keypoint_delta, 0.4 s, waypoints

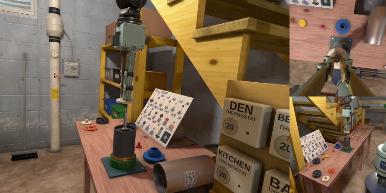R -65 96 692, 0 100 2, 41 2 -91, 16. Camera 386, 1 15 99, 100 -7 0

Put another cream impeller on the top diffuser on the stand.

R504510491503501488497499500
